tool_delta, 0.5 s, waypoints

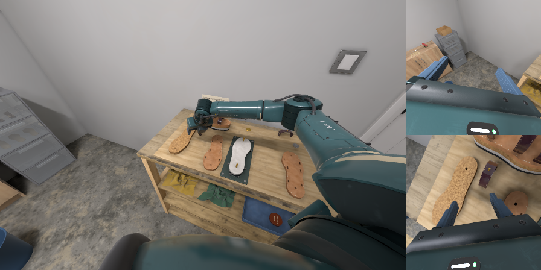R -31 435 553, -18 87 46, 95 3 32, 73. L -536 91 69, -51 29 81, 84 39 39, 110. Base. Head -26 40. Camera 1325, 0 64 77, 100 0 0

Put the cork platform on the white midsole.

R537461533466502560500 L500500500 B500500500
